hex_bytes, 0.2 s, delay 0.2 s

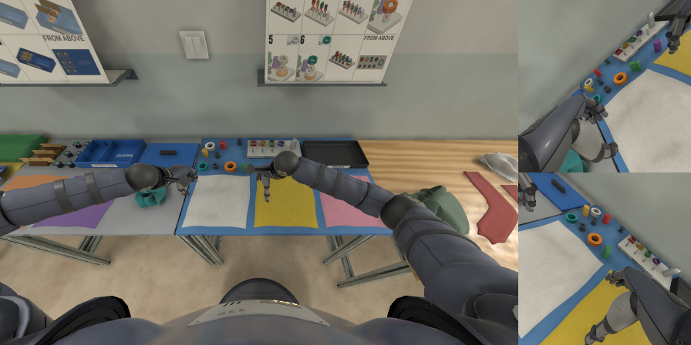R 15 577 373, -11 97 -23, -27 19 94, 96, tips 15 -12 123, 21 106 124, 4 106 125, -13 107 122, -28 104 102. L -263 555 366, 5 100 -1, -17 0 -99, 50, tips 15 -14 124, 21 -79 125, 4 -79 125, -12 -80 122, -27 -81 109. Base. Head 0 52. Camera 659, 0 79 62, 100 0 0

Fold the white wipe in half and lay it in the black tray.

93D8147A77417AB8410008008008008008008008008008008008008008008008008008008008008008007BB800800800800800800800800800800800800800800800800800800800800
